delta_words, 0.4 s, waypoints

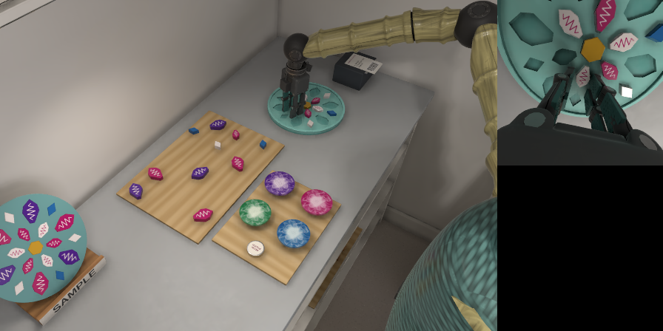R 149 994 1171, 1 100 -1, 56 -1 -83, 29. Base. Camera 1823, 0 74 68, 100 0 0

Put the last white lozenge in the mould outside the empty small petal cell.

R left 8 up 34 near 6 tipaway 0 B500500500
